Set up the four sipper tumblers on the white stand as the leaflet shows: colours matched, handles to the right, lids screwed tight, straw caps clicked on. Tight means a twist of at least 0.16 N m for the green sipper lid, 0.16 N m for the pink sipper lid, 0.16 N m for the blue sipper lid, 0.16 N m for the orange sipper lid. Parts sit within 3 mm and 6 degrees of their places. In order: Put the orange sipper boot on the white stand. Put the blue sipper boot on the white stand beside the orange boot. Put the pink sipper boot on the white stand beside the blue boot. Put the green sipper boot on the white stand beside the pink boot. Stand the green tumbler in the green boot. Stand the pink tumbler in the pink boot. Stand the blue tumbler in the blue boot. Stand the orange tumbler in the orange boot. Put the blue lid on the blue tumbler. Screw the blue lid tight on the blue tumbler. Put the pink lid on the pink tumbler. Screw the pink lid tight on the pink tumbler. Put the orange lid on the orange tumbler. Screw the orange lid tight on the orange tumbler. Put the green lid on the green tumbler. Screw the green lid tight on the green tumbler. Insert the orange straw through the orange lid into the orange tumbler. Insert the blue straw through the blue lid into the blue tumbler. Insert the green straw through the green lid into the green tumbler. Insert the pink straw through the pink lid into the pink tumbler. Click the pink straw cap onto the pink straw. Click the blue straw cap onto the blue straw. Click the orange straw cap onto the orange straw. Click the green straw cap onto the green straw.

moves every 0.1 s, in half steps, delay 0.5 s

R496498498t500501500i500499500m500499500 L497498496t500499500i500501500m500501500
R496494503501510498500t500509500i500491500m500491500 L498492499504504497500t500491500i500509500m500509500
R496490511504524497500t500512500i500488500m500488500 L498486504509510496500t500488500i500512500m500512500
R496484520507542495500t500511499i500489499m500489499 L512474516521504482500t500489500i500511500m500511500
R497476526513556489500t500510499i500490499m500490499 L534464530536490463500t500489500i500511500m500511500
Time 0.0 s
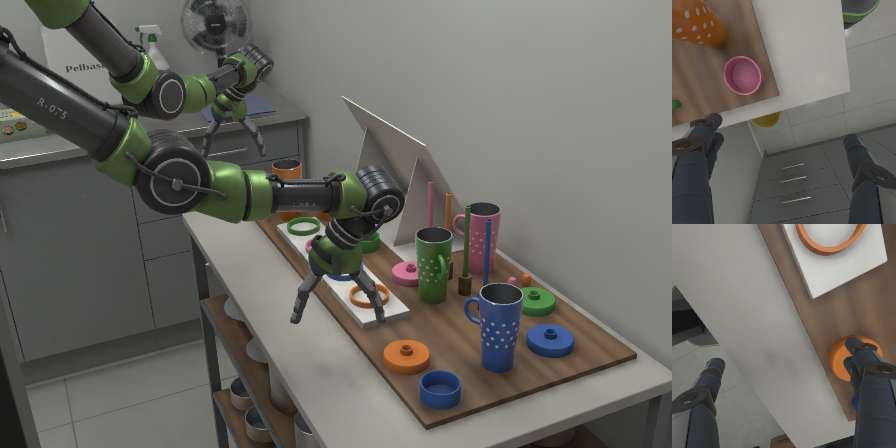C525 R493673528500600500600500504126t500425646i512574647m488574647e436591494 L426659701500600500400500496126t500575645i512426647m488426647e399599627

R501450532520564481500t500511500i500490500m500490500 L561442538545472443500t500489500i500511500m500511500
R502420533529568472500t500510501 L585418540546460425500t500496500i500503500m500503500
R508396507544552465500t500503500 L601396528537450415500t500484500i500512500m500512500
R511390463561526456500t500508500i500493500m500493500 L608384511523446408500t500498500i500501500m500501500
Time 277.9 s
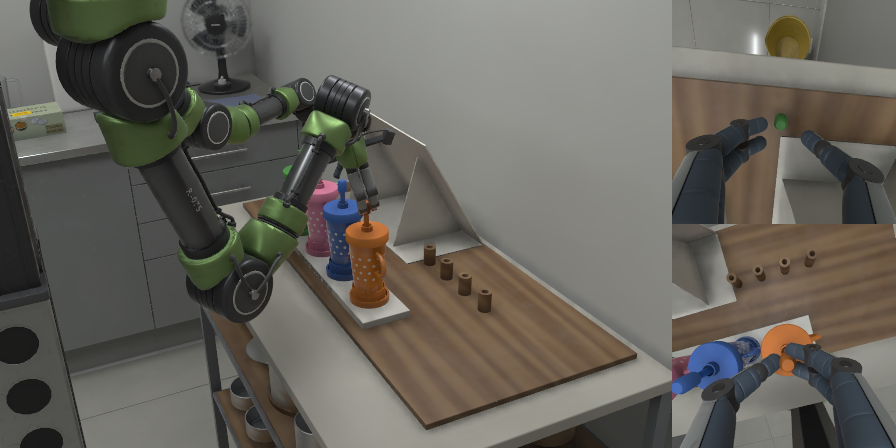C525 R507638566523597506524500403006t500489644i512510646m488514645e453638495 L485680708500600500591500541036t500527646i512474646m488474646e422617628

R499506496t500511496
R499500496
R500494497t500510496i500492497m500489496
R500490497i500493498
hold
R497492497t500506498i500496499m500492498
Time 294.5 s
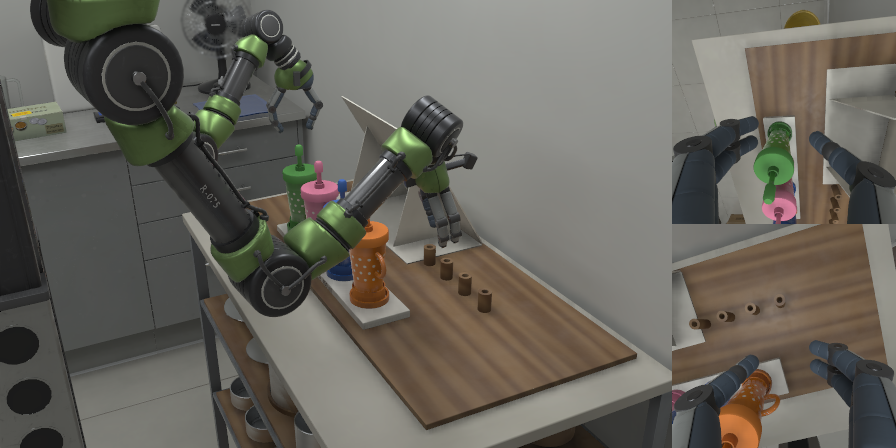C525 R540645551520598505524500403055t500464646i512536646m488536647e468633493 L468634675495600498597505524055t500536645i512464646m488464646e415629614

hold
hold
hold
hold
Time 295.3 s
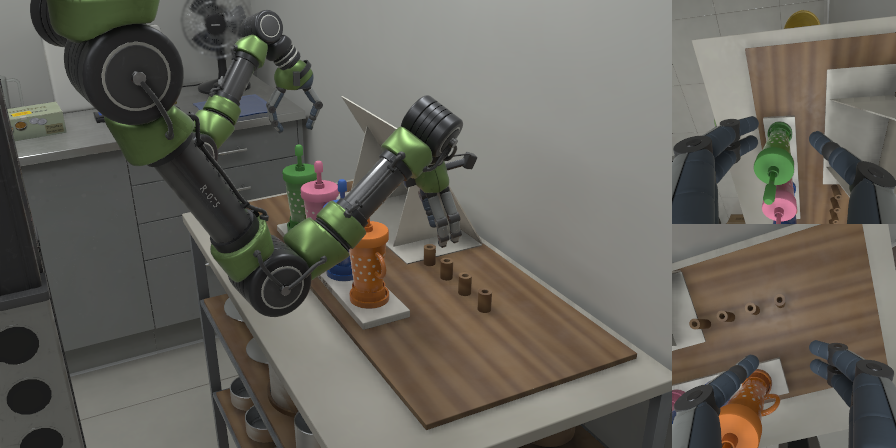C525 R540645551520598505524500403055t500464646i512536646m488536647e468633493 L468634675495600498597505524055t500536645i512464646m488464646e415629614

done
